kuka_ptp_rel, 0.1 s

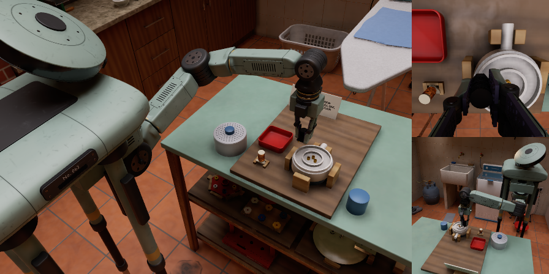R joints 1 110 81 85 71 100 -87, 601 -396 978, 0 0 -100, -4 -100 0, 21. Torso joints 605. Camera -187 -663 1696, 58 49 -66, 57 -81 -10

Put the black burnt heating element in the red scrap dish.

PTP_REL {A1 -2.93, A2 -0.46, A3 -0.29, A4 1.66, A5 0.21, A6 -0.24, A7 1.32}
GRIP(8.9)
